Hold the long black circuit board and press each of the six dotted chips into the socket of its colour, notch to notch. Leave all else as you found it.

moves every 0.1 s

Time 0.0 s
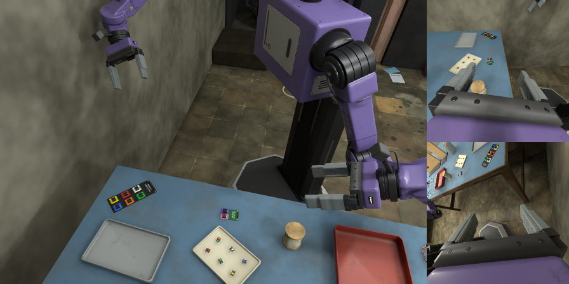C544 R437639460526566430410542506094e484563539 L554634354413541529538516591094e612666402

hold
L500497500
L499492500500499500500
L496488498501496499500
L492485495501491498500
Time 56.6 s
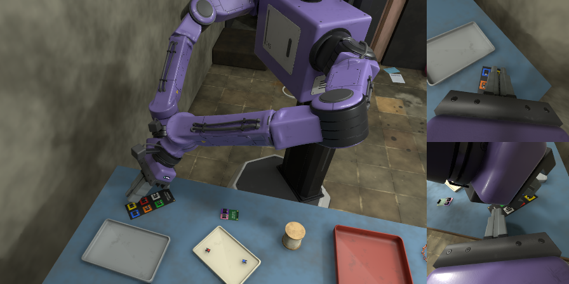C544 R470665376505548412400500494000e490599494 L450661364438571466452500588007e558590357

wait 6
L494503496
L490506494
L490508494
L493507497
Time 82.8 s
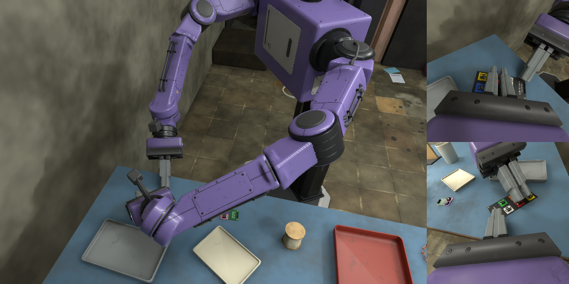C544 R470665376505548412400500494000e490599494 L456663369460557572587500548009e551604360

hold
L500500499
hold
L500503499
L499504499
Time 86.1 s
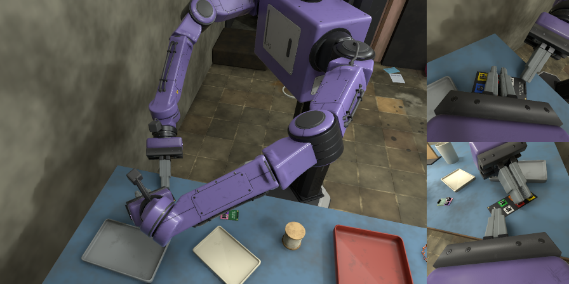C544 R470665376505548412400500494000e490599494 L456663370460557572587500549009e551605360

L500507500
L500509500
L500510500
L500512500
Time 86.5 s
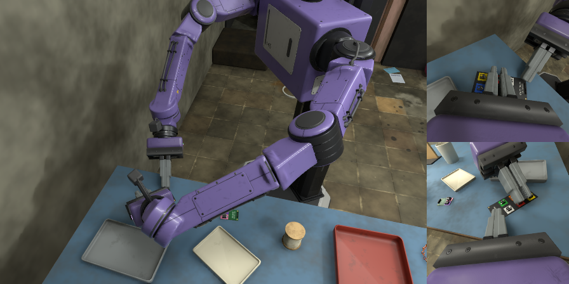C544 R470665376505548413400500494000e490599494 L456663370459556572587501549009e551605360

hold
L500512500
L500511500
L500508500
L500504500
L500501500
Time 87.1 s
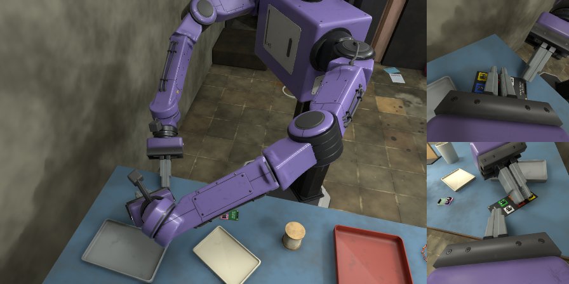C544 R470665376505548412400500494000e490599494 L456664370459556572587501549009e551605360

L500500500
L500499500
hold
hold
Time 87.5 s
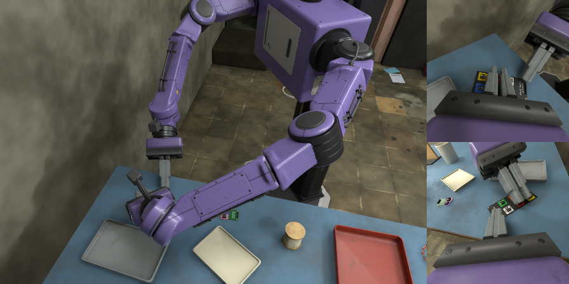C544 R470665376505548412400500494000e490599494 L456664370460558571587500549009e551605360

hold
L499499500501500500510
L499499500501500500506
hold
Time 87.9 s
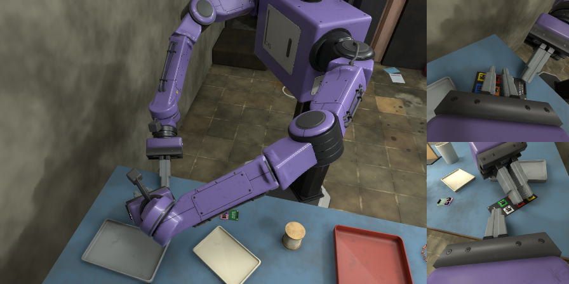C544 R470665376505548412400500494000e490599494 L456663370460557572587500549015e551605360

hold
L500501499
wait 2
R500501501 L500497499
R500498501 L502491497500498500500
R500493502 L506482490500495500500
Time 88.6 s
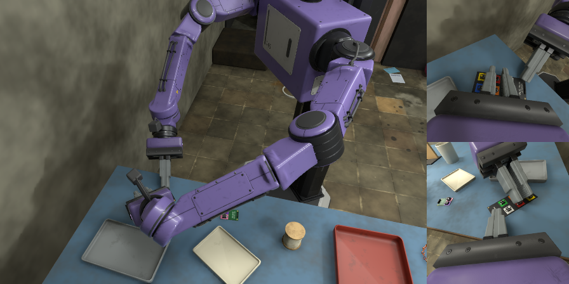C544 R470665376505548413400500494000e490598494 L456662369460557572587500549015e552604359

R500488504501502500500 L512474483500490500500
R500480512501506500500 L520465472500484500500
R500474521503511500524 L526459466500479500527
R500468534504516500500 L527459464500478500500
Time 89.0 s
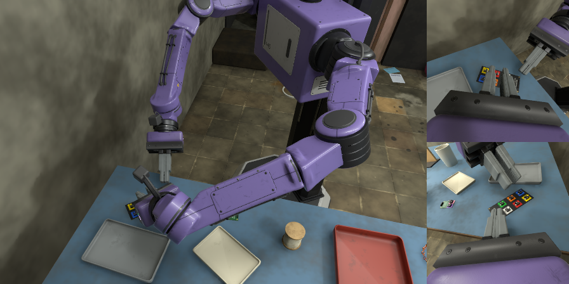C544 R470660379501549413400500499015e487592498 L461653362450557565579500561029e564599354

R500463543506520500532 L525464467500479500538
R501463545506521499500 L521473472500483500500
R501466543505520499523 L516482478500486500526
R501475536505517499500 L511492485
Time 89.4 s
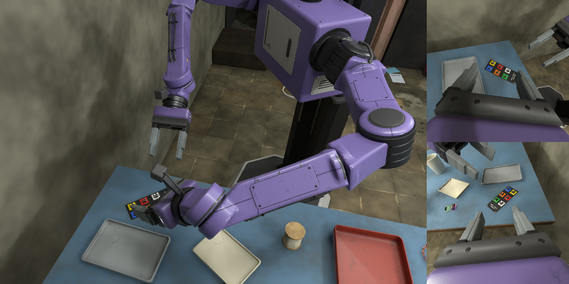C544 R470649392483554418402500520071e482582512 L468643353438557553565500576094e579596351

R500484528504514499523 L506500491500495500500
R500493518
R500500511502505500500
R500503505501503500500
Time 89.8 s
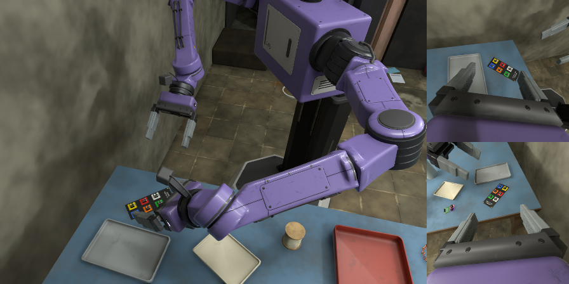C544 R470645399474557422405500532094e482577517 L469643350436557551562500578094e582596351

hold
hold
hold
hold
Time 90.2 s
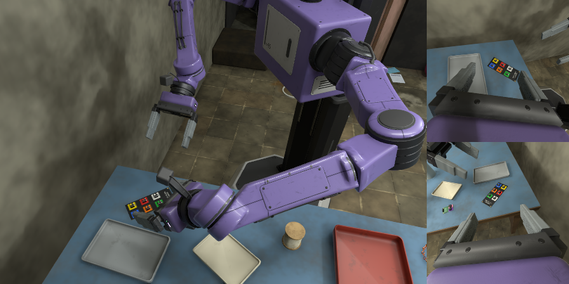C544 R470646399473557423406500533094e481577517 L469644350436557551562500579094e582596351

hold
hold
hold
L501499501
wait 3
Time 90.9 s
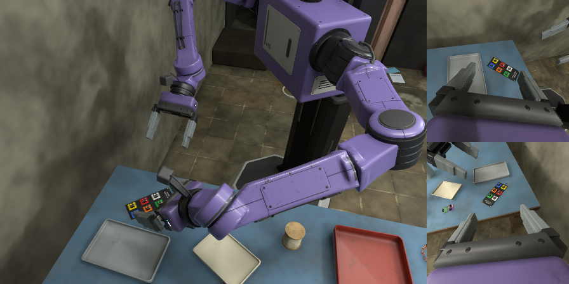C544 R470646399473557423406500533094e481577517 L469643350436557551562500578094e582596351

hold
hold
hold
hold
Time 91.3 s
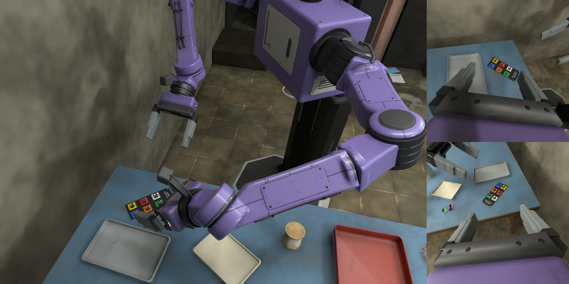C544 R470646399473557423406500533094e481577517 L469643350436557551562500578094e582596351

hold
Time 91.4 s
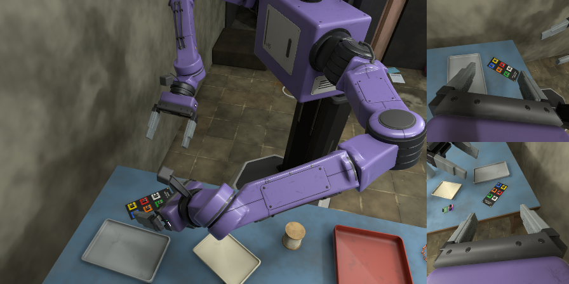C544 R470646399473557423406500533094e481577517 L469643350436557551562500578094e582596351

hold
hold
hold
L500500501
done
